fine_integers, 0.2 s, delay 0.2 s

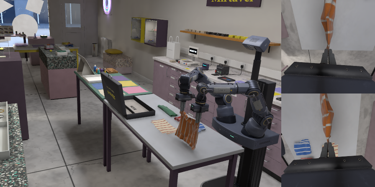R 568 -76 1086, 4 2 -100, 100 -6 4, 2. L 579 122 1077, 4 -1 -100, -100 9 -4, 2. Base. Camera 1660 1432 1774, -43 -85 -30, -90 43 4
56755,-7587,108561,22759,21481,665,216,57881,12168,107675,-21039,22998,-461,225,0,0,0

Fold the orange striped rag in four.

58346,-7198,111597,21875,21862,788,301,58551,12966,111665,-21820,21855,-811,0,-9,2,0
